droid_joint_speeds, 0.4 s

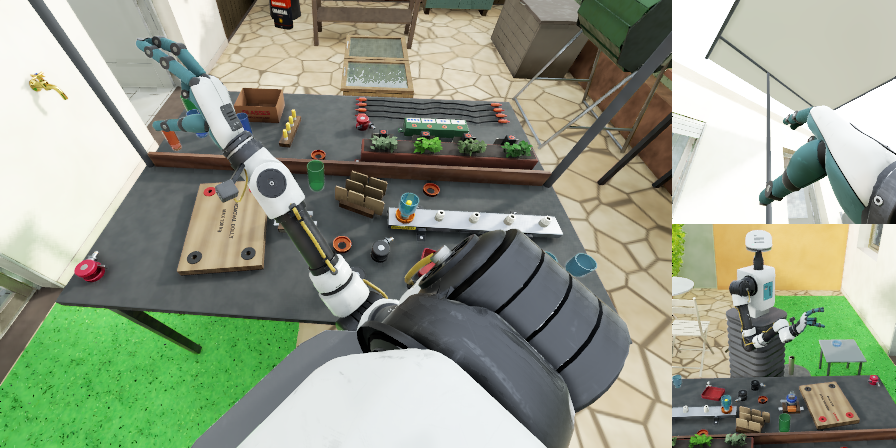R joints 12 3 123 74 -9 -34, 552 -140 1295, 85 51 14, 8 -38 92, 96, tips 15 -12 123, 24 105 124, 6 106 125, -10 40 66, -21 39 60. Torso joints 437. Base. Head -43 54. Camera 45 -53 1530, 43 -40 -81, -68 -73 0

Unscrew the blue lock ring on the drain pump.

[0.06, 0.11, -0.20, -0.81, -0.90, 0.56, 0.00, 0.000, 0.000, 0.000, 0.000, 0.000, 0.000, 0.000, 0.000, 0.000, 0.000, 0.000, 0.000, 0.000, 0.000, 0.000, 0.000, 0.000, 0.000, 0.000, 0.00, 0.00]
